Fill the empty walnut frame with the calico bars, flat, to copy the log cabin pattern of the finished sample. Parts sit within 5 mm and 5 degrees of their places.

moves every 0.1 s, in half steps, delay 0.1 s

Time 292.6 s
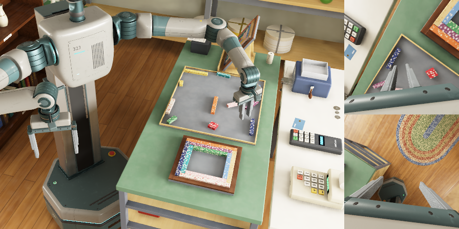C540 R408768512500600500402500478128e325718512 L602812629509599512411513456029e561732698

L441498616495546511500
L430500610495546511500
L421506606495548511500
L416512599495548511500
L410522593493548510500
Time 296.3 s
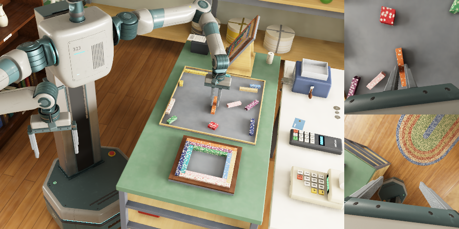C540 R408768512499600500402500478128e325718512 L570830670500600500402500521018e545734746

L497442487
L495430470e513486484
L491428437501500503500
L489430407502500505500
L482444381504500509500
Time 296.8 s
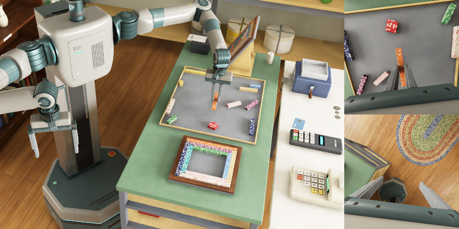C540 R408768512499600500402500478128e325718512 L570819664499600500402500521018e546732745

L478456367506502510500
L472472360508502511500
L468482356505502512500e549500346
L463490356505500512500
L461494357505500512500
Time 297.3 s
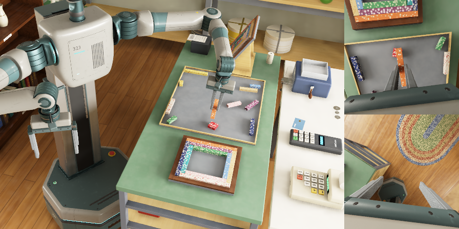C540 R408769512499600500402499478128e325718512 L566812637492600504403491521018e557732721

L456496357504502511500
L454498357504502511500
L448498359504502511500
L445498362505500512500e494508344
L442500363505500512500e484508342
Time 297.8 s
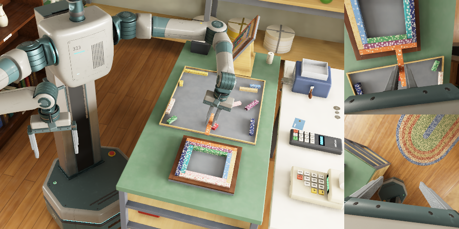C540 R408769512499600500402499478128e325718512 L557811608483598508404482522018e561733690

L439502364505500512500
L436508366505502512500
L433520372504502511500
L436530382504502511500
L443538399503500508500
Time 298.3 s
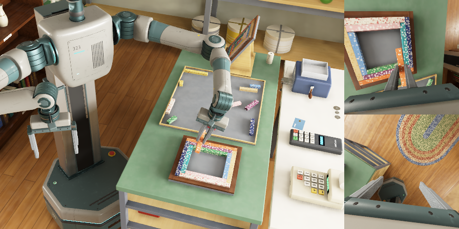C540 R408769512499600500402500478128e325717512 L545813580475596513406473521018e557736659

L456546428
L470544453499500502500
L485532477
L495518493
L500504500
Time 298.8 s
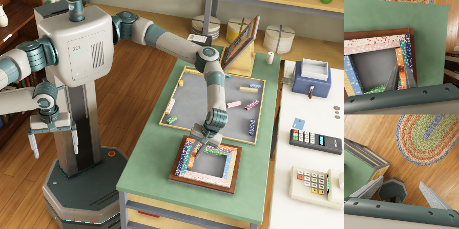C540 R408769512500600500402500478128e324717512 L538822567472595514407469521018e550742642

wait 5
L500498504
hold
hold
hold
L501508503502500501500
L501516503
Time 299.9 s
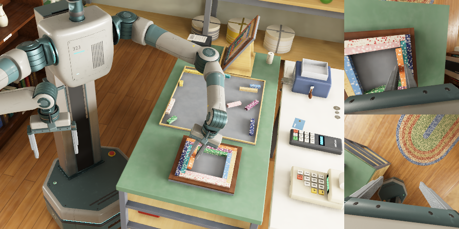C540 R408769512500600500402500478128e324718512 L538822567472595514407470521018e550742642

L500518500
L497512496
L497506496497500501500
L498504499495500502500
L501508503490500502500
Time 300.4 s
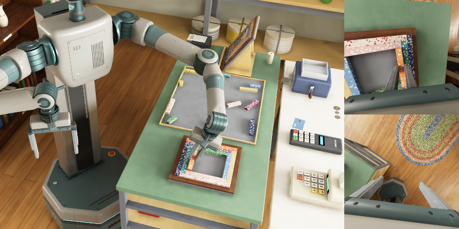C540 R408769512500600500402500478128e324717512 L538825566471595515407469521018e549744640

L500512504490500502500
L500512504490500502500
L500510504492500503500
hold
hold
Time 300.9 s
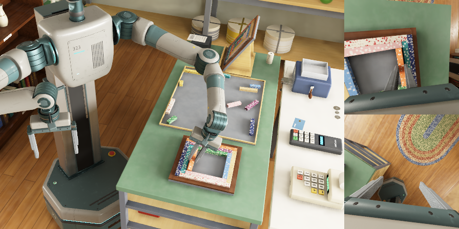C540 R408769512500600500402500478128e324718512 L538827567470595509408469523018e550746644

hold
hold
L499498502500500500511
hold
hold
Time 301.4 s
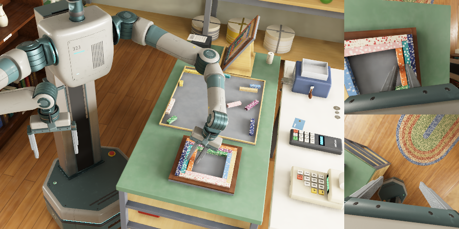C540 R408769512500600500402500478128e324718512 L538828567470595508408469523029e550746645

hold
L494496504
L486494506
L483492507
L487494507
L497496505
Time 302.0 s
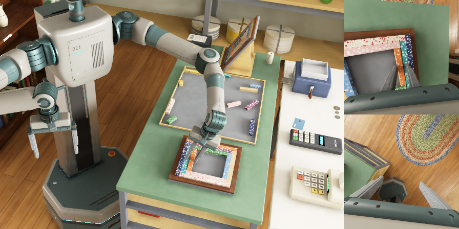C540 R408769512500600500402500478128e324718512 L536827567470595508408469523029e551746646

L508498502
L512484506
L514460516
L518436540501496498500
L525426574502488496500
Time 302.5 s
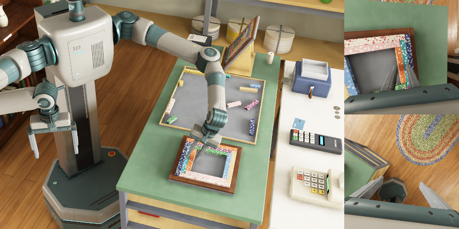C540 R408769511500600500402500478128e324718512 L538824568470595508408469523029e551745647

L532430604505480496500e542454602
L539444627506472492500e542458620
L540460637508468493500e536466633
L539476643509464491500e529472638
L537488649509462491500
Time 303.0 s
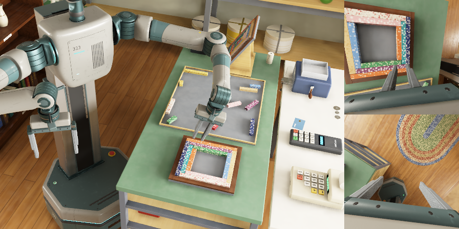C540 R408768512500600500402500478128e324718512 L544812590473596506404473507029e559736668

L534494650509462491500
L531496650509462491500
L529500651509462491500
L527500650507462490500
L524500651507462490500
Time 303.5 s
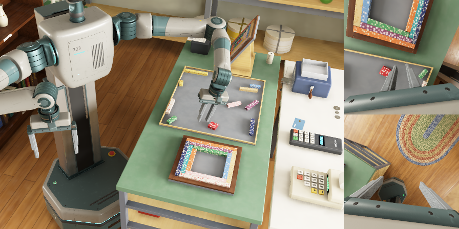C540 R408768512500600500402500478128e325718512 L551811620479598505404480480029e561733698

L522498650506462492500
L518498650506462492500
L515498651506462492500
L512498652506462492500
L508498652505462491500
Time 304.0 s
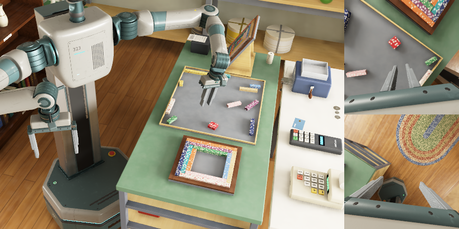C540 R408768512500600500402500478128e325718512 L555811650484599503412487454029e554732728

L506498651505462491500
L502500651505462491500
L502500651505462491500
L497498651504462493500
L495498652502462492500
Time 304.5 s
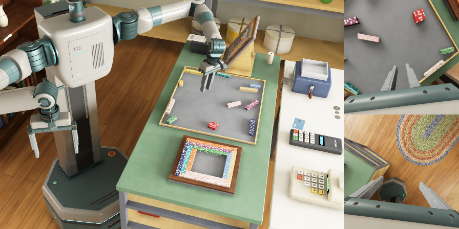C540 R408768512499600500402500478128e325718512 L556812681489599502427493432029e538730756

L490498652502462492500e387490608
L490498652502462492500e382494599
L486500650502460492500e374496593
L485502649502460492500e372494583
L480510649502460492500e373496573
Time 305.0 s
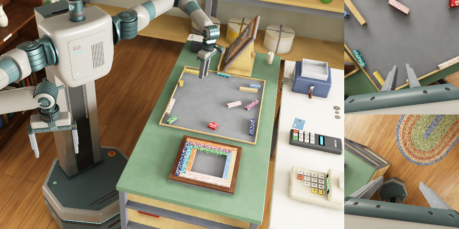C540 R408768512499600500402500478128e325718512 L554812712494600501448497414029e514728778

L478516648502462492500e373494564
L477528638499464493500e385494549
L478540623499468493500e400500539
L481550598500474496500e426506527
L485552569e456512516
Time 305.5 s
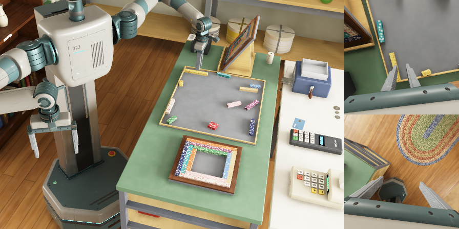C540 R408769512499600500402500478128e325718512 L550817739499600499472499404029e489727791

L493542541
L495526520
L496510507501500498500
hold
L497498501
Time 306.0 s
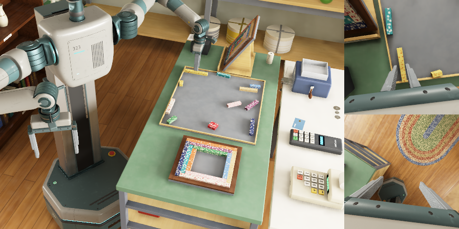C540 R408768512499600500402499478128e325718512 L549824746500600500476500403029e483729793

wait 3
L498500499
hold
hold
L498498499
L498498499
hold
hold
L498514499
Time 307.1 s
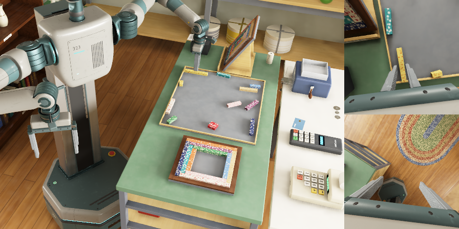C540 R408768512499600500402500478128e325718512 L549824746500600500476500403029e483729793

L498528499
L498536499
L500532500
hold
L497510501
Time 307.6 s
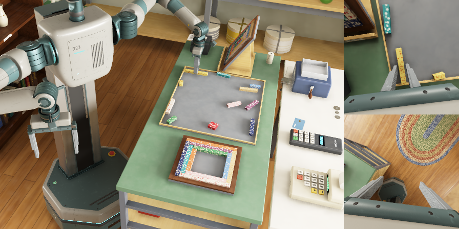C540 R408768512499600500402500478128e325718512 L549829746500600500476500403029e485730792

L497502501
hold
hold
L497498501500500500471
hold
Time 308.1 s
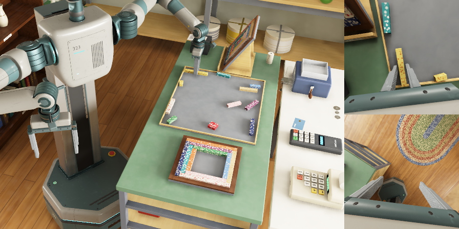C540 R408768512499600500402500478128e325718512 L549830746500600500476500403029e485730792

L497498501
hold
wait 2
L500482500e495504502
L499464497
L500442487
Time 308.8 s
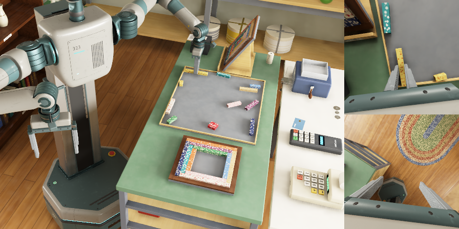C540 R408768512499600500402499478128e325718512 L549829746500600500476500403018e485730792

L501432471
L506428440499500502500
L510432406496500503500e555494481
L514444379e577506472
L514458361494500504500
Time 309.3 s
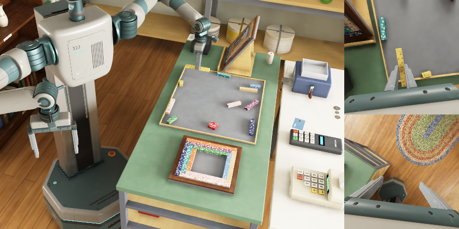C540 R408769512499600500402500478128e325718512 L550816735499600499476499403018e487727791

L513472354494500504500
L514484350492500503500
L512492349492500503500e616510431
L510496348492500503500e613514427
L508496347492500503500
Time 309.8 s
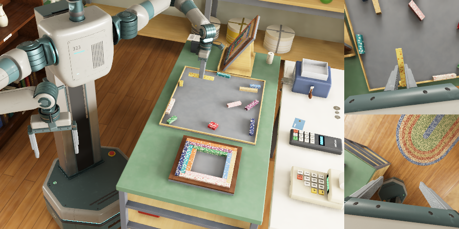C540 R408768512499600500402499478128e325718512 L554812706497600495476495403018e509729782

L507496349492500503500
L507498349492500503500
L505498348492500503500
L505498348492500503500
L504498347492500503500
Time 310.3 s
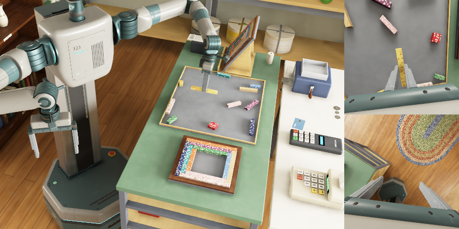C540 R408769512499600500402499478128e325718512 L556812675495599491477490403018e532730764

L501498348492500503500
L499498347492500503500
L498496349492500503500e571498373
L498496349492500503500e563496368
L498496349492500503500
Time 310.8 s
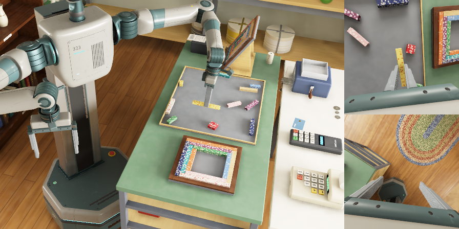C540 R408769512499600500402499478128e325718512 L557812644493599486477485404018e549730739

L497496348492500503500
L494498349492500503500
L492496348492500503500
L492496348492500503500e524506364
L492498348492500503500e517506361
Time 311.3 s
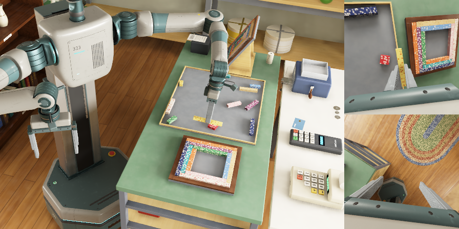C540 R408769512499600500402499478128e325718512 L557811613490598481477480405018e559731712

L490498347492498503500e510504361
L489498349492498503500e503506362
L489498349492498503500
L487500350492500503500
L487508350492500503500
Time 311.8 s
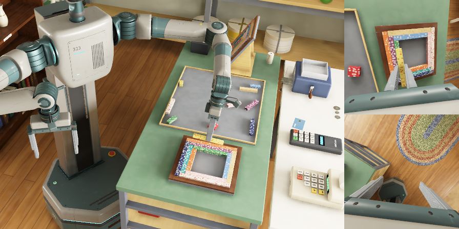C540 R408769512499600500402499478128e325718512 L556811582488596477479475406018e561732684

L485518353492500503500
L485530367493500501500
L486540385493500501500
L491546417
L494546445
